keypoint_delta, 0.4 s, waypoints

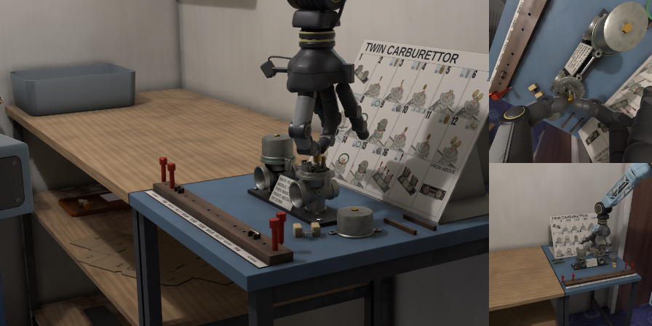R 115 318 1349, 0 100 -1, 52 1 85, 5, tips 0 -16 159, 30 125 157, 0 13 161, -30 124 158. Base. Camera 1232, -1 24 97, 100 3 0

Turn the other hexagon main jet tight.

R499500500495501516507501484t500515489i500492507m500474481r500493506 B500500500
